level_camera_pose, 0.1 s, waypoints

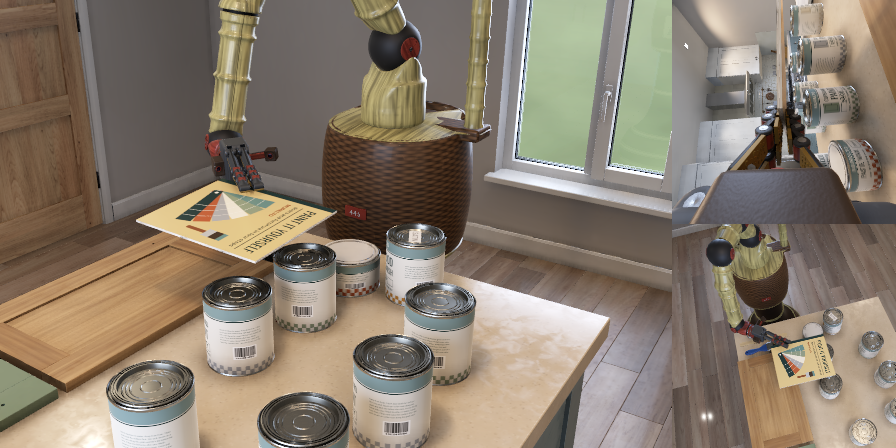R -159 492 1327, 30 3 -95, 3 100 4, 3. Camera 677, 0 39 92, 100 0 0
R460623582530503405503600504003

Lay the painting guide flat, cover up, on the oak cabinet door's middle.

R435623584527500404501600500000
